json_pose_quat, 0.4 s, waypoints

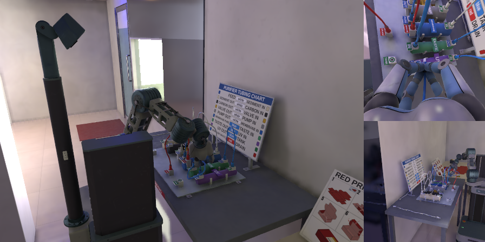R 23 -407 157, 50 -33 -80, -72 -67 -18, 8, tips 0 -11 157, 13 0 156, 0 16 158, -14 0 157. Base. Camera -972 126 728, 87 -38 -32, -40 -91 -2
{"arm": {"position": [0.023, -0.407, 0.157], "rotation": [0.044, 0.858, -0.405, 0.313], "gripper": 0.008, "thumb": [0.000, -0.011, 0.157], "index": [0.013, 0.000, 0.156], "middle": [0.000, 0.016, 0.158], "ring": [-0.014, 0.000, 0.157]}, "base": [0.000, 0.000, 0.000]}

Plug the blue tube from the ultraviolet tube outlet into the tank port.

{"arm": {"position": [0.035, -0.383, 0.155], "rotation": [0.145, 0.940, -0.082, 0.298], "gripper": 0.000, "thumb": [0.000, -0.001, 0.151], "index": [-0.003, 0.000, 0.148], "middle": [0.000, -0.004, 0.147], "ring": [0.005, 0.000, 0.147]}}
